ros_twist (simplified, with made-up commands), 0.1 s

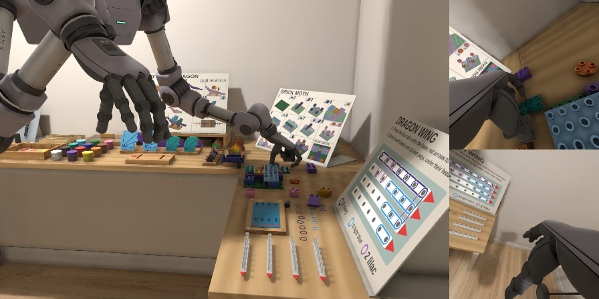R 450 -330 307, 0 0 -100, 100 0 0, 96, tips 15 -12 123, 26 105 124, 5 106 125, -16 106 122, -40 102 103. L 408 511 12, -1 0 -100, -83 -55 1, 24, tips 16 -20 108, 23 -74 110, 5 -44 74, -11 -40 66, -27 -38 59. Base. Camera 839 -745 414, -46 85 -25, 88 48 -1

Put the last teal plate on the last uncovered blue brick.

right_twist: {linear: {x: 0.000, y: 0.000, z: 0.000}, angular: {x: 0.00, y: 0.00, z: 0.00}}
right_gripper: {position: 0.096}
right_thumb: {thumb_x: 0.000, thumb_y: 0.000, thumb_z: 0.000}
right_index: {index_x: 0.000, index_y: 0.000, index_z: 0.000}
right_middle: {middle_x: 0.000, middle_y: 0.000, middle_z: 0.000}
right_ring: {ring_x: 0.000, ring_y: 0.000, ring_z: 0.000}
right_little: {little_x: 0.000, little_y: 0.000, little_z: 0.000}
left_twist: {linear: {x: 0.001, y: 0.001, z: -0.047}, angular: {x: 0.00, y: 0.00, z: 0.00}}
left_gripper: {position: 0.025}
left_thumb: {thumb_x: 0.000, thumb_y: 0.000, thumb_z: 0.000}
left_index: {index_x: 0.000, index_y: 0.000, index_z: 0.000}
left_middle: {middle_x: 0.000, middle_y: 0.000, middle_z: 0.000}
left_ring: {ring_x: 0.000, ring_y: 0.000, ring_z: 0.000}
left_little: {little_x: 0.000, little_y: 0.000, little_z: 0.000}
cmd_vel: {linear: {x: 0.000, y: 0.000}, angular: {z: 0.00}}
